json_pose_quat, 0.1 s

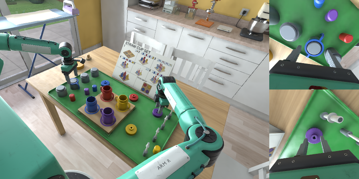R 719 -160 56, 0 0 -100, -70 -72 0, 40. L 529 417 87, 0 -1 -100, -91 -42 0, 82. Base. Camera 131 -329 721, 63 39 -67, 60 -80 10
{"right": {"position": [0.719, -0.160, 0.056], "rotation": [0.002, 0.927, -0.375, 0.003], "gripper": 0.040}, "left": {"position": [0.529, 0.417, 0.087], "rotation": [0.004, 0.844, -0.537, 0.004], "gripper": 0.082}, "base": [0.000, 0.000, 0.000]}

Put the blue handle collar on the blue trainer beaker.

{"right": {"position": [0.719, -0.160, 0.057]}, "left": {"position": [0.528, 0.416, 0.072]}}
